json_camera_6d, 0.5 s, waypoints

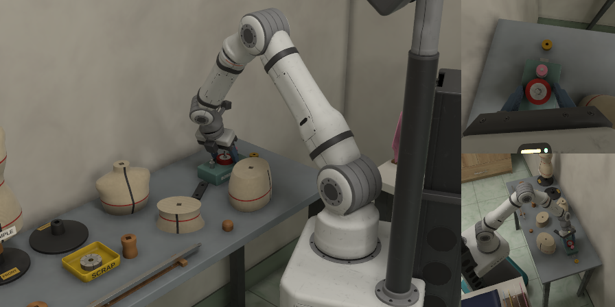R -17 8 2035, 26 59 77, 87 20 -45, 62. Base. Camera 984, -2 -89 -45
{"arm": {"position": [-0.017, 0.008, 2.035], "rotation": [0.415, -0.786, 0.458, 0.871, 0.197, -0.450], "gripper": 0.062}, "base": [0.000, 0.000, 0.000]}

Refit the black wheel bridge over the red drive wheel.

{"arm": {"position": [-0.020, -0.032, 2.010], "rotation": [0.397, -0.790, 0.466, 0.882, 0.188, -0.432], "gripper": 0.062}, "base": [0.000, 0.000, 0.000]}
